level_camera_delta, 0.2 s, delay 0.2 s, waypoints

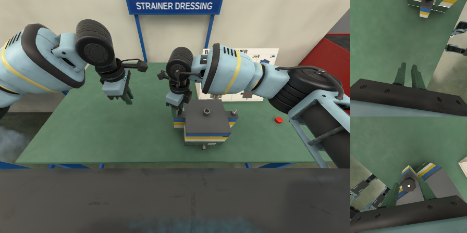R 13 391 314, -1 100 1, 46 0 89, 51. L -175 323 314, 1 99 15, 1 15 -99, 16. Base. Head 0 54. Camera 568, 0 81 58, 100 0 0

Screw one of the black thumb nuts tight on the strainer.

R500499500500417500500 L501501499500499499500 B500500500 E500500
